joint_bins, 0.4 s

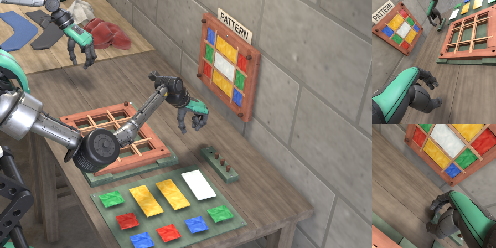R joints 54 24 -47 75 32 -66 27, 642 -129 81, 0 0 -100, 99 14 0, 30, tips 15 25 124, 24 69 126, 6 69 125, -10 41 65, -22 39 60. L joints 24 80 -29 108 95 -51 -30, 453 323 116, 0 0 -100, -70 71 0, 26, tips 15 -26 125, 24 -67 126, 7 -67 125, -10 -40 66, -22 -39 59. Torso joints 289. Base. Camera -173 -1449 1159, 43 71 -57, 88 -48 7

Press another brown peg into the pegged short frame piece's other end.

137 131 139 86 133 144 114 80 128 128 128 128 128 128 128 128 128 128 128 128 128 128 128 128 128 128 128 128 128 128 70 128 128 128 128 128 128 128 128 128 128 128 128 128 128 128 128 128 128 128
